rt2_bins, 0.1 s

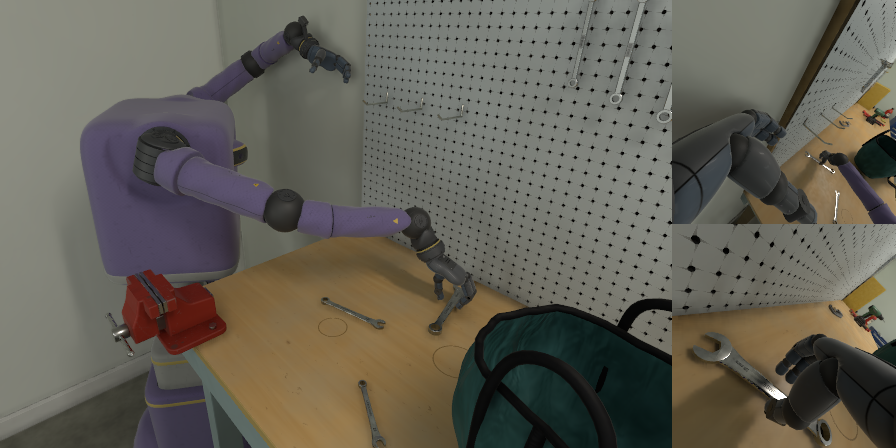R 674 -486 30, 0 -1 -100, 72 -69 0, 32, tips 17 16 105, 26 64 106, 7 64 106. L 483 28 475, -12 -85 -51, -98 1 21, 83, tips 17 11 104, 26 -92 107, 7 -92 107. Camera 255 -1246 620, 17 88 -43, 98 -19 0

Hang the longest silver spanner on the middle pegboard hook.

0 128 128 126 128 128 128 155 128 128 128 128 128 128 128 128 128 128 128 128 128 128 128 0 128 128 128 128 128 128 128 128 128
